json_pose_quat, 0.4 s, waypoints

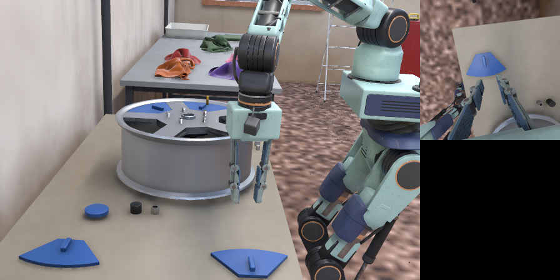R 392 505 161, 0 -1 -100, 98 20 0, 34. Base. Camera 432 1375 567, 4 -94 -33, -100 -6 5
{"arm": {"position": [0.392, 0.505, 0.161], "rotation": [0.004, 0.632, 0.775, -0.005], "gripper": 0.034}, "base": [0.000, 0.000, 0.000]}

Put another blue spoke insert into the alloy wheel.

{"arm": {"position": [0.374, 0.538, 0.076], "rotation": [0.002, 0.671, 0.741, 0.000]}}
